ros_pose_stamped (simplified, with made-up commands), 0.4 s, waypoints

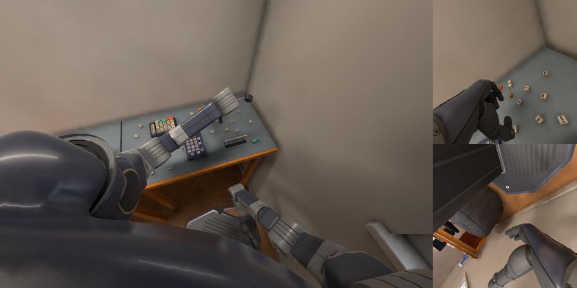R 108 -149 656, -73 -62 27, -19 -19 -96, 96, tips 15 -12 123, 21 106 124, 4 106 125, -13 107 122, -28 104 102. L 554 183 896, 4 2 -100, -79 -61 -4, 22, tips 16 -20 108, 17 -70 106, 6 -44 74, -10 -41 66, -21 -39 59. Base. Camera 97 24 1438, 48 18 -86, 34 -94 0
right_pose: {position: {x: 0.1077, y: -0.1491, z: 0.6559}, orientation: {x: -0.260, y: -0.546, z: 0.727, w: 0.326}}
right_gripper: {position: 0.0960}
right_thumb: {thumb_x: 0.0150, thumb_y: -0.0120, thumb_z: 0.1231}
right_index: {index_x: 0.0211, index_y: 0.1057, index_z: 0.1242}
right_middle: {middle_x: 0.0040, middle_y: 0.1063, middle_z: 0.1253}
right_ring: {ring_x: -0.0125, ring_y: 0.1067, ring_z: 0.1216}
right_little: {little_x: -0.0281, little_y: 0.1044, little_z: 0.1022}
left_pose: {position: {x: 0.5542, y: 0.1829, z: 0.8955}, orientation: {x: -0.898, y: 0.439, z: -0.011, w: 0.019}}
left_gripper: {position: 0.0220}
left_thumb: {thumb_x: 0.0158, thumb_y: -0.0196, thumb_z: 0.1083}
left_index: {index_x: 0.0171, index_y: -0.0696, index_z: 0.1062}
left_middle: {middle_x: 0.0061, middle_y: -0.0436, middle_z: 0.0738}
left_ring: {ring_x: -0.0102, ring_y: -0.0406, ring_z: 0.0656}
left_little: {little_x: -0.0213, little_y: -0.0393, little_z: 0.0591}
base: {forward: 0.0000, left: 0.0000, turn_left: 0.000}

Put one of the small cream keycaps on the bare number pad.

right_pose: {position: {x: 0.1075, y: -0.1487, z: 0.6561}, orientation: {x: -0.259, y: -0.550, z: 0.725, w: 0.324}}
left_pose: {position: {x: 0.5551, y: 0.1575, z: 0.8553}, orientation: {x: -0.934, y: 0.355, z: -0.011, w: 0.028}}
left_gripper: {position: 0.0168}
left_thumb: {thumb_x: 0.0165, thumb_y: -0.0222, thumb_z: 0.1061}
left_index: {index_x: 0.0169, index_y: -0.0698, index_z: 0.1071}
left_middle: {middle_x: 0.0060, middle_y: -0.0436, middle_z: 0.0741}
left_ring: {ring_x: -0.0103, ring_y: -0.0406, ring_z: 0.0655}
left_little: {little_x: -0.0213, little_y: -0.0394, little_z: 0.0599}
base: {forward: -0.0002, left: -0.0006, turn_left: 0.001}
